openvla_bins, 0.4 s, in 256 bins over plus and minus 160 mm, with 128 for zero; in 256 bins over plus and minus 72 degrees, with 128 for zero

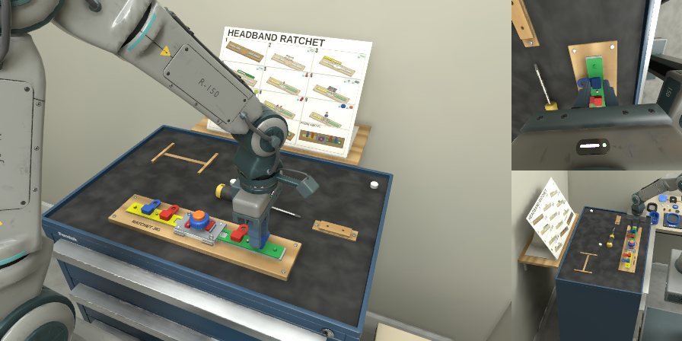R 6 120 686, 1 82 57, -40 53 -75, 23. Base. Camera 538, 0 -82 -57

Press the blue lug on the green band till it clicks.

128 130 130 128 128 128 16 128 128 128
